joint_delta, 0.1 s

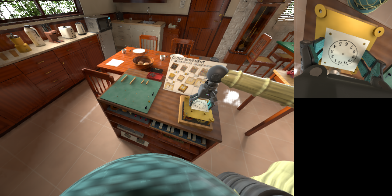R joints 113 83 72 132 -85 -92 71, 506 -398 117, -1 0 -100, 39 92 0, 99. Torso joints 609. Base. Camera 130 -10 609, 70 -8 -71, -11 -99 0

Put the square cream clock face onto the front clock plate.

R497501496500495505499495 B500500500
